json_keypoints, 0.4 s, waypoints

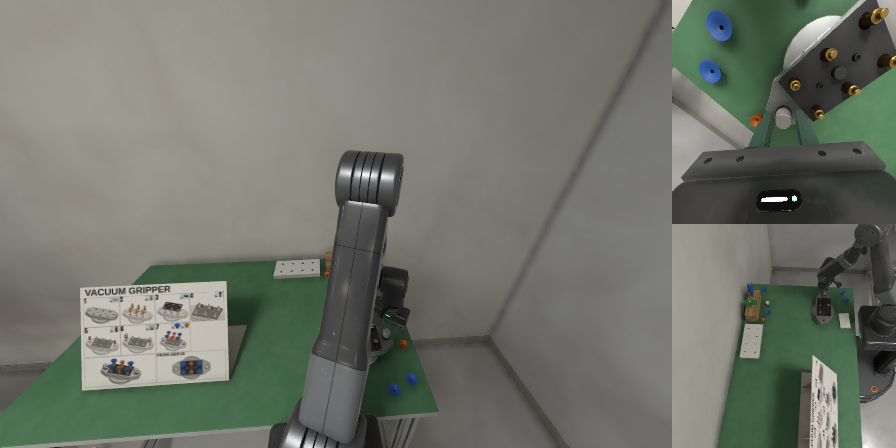R 382 -215 924, 0 0 -100, 60 80 0, 32. Base. Camera -78 -9 1601, 87 -7 -49, -8 -100 0
{"arm": {"points": [382.8, -214.8, 1044.2, 366.8, -235.9, 924.3, 398.0, -194.4, 924.1]}, "base": [0.0, 0.0, 0.000]}

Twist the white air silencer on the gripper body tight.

{"arm": {"points": [383.2, -215.4, 1044.0, 371.2, -231.3, 924.1, 394.5, -200.1, 923.9]}, "base": [0.0, 0.2, 0.000]}
